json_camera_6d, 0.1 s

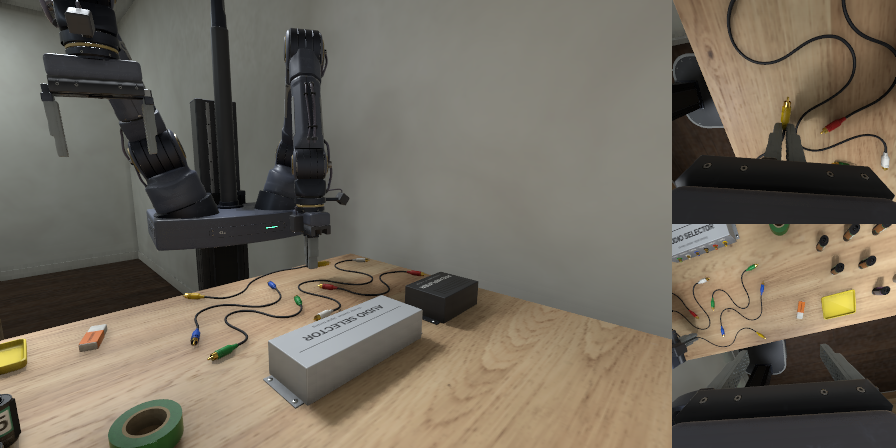R -340 -115 506, 5 98 20, -83 15 -53, 102. L -56 89 780, 1 99 15, 46 13 -88, 5. Camera 1061, 0 -98 -17
{"right": {"position": [-0.340, -0.115, 0.506], "rotation": [0.550, 0.146, -0.822, -0.834, 0.149, -0.532], "gripper": 0.102}, "left": {"position": [-0.056, 0.089, 0.780], "rotation": [0.887, -0.076, 0.456, 0.462, 0.129, -0.878], "gripper": 0.005}}

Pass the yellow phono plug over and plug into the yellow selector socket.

{"right": {"position": [-0.333, -0.110, 0.500], "rotation": [0.565, 0.151, -0.811, -0.816, 0.243, -0.524], "gripper": 0.085}, "left": {"position": [-0.069, 0.059, 0.761], "rotation": [0.940, -0.055, 0.336, 0.339, 0.046, -0.940], "gripper": 0.000}}
